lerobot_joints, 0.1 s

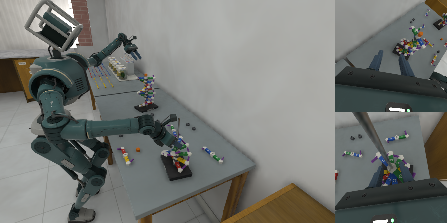R joints 66 71 -65 75 -76 49 -32, 597 -468 930, 66 30 -69, 42 -91 1, 44. L joints 59 76 -20 93 -76 88 -23, 480 413 1131, 55 -46 -70, -64 -77 0, 44. Torso joints 340. Base. Camera 412 -1098 1429, 19 87 -46, 98 -20 4
{"right_j1.pos": 66.1, "right_j2.pos": 71.5, "right_j3.pos": -64.9, "right_j4.pos": 74.5, "right_j5.pos": -75.8, "right_j6.pos": 48.5, "right_j7.pos": -31.7, "right_grip.pos": 40, "left_j1.pos": 58.7, "left_j2.pos": 75.6, "left_j3.pos": -20.0, "left_j4.pos": 92.6, "left_j5.pos": -76.4, "left_j6.pos": 88.0, "left_j7.pos": -22.8, "left_grip.pos": 40, "t1.pos": 340.1, "forward.pos": 0.0, "left.pos": 0.0, "turn_left.pos": 0.0}

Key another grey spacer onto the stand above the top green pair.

{"right_j1.pos": 65.2, "right_j2.pos": 77.8, "right_j3.pos": -64.6, "right_j4.pos": 83.5, "right_j5.pos": -75.9, "right_j6.pos": 47.6, "right_j7.pos": -27.7, "right_grip.pos": 40, "left_j1.pos": 58.6, "left_j2.pos": 75.6, "left_j3.pos": -20.0, "left_j4.pos": 92.6, "left_j5.pos": -76.3, "left_j6.pos": 87.9, "left_j7.pos": -22.8, "left_grip.pos": 40, "t1.pos": 340.1, "forward.pos": 0.0, "left.pos": -0.1, "turn_left.pos": 0.0}
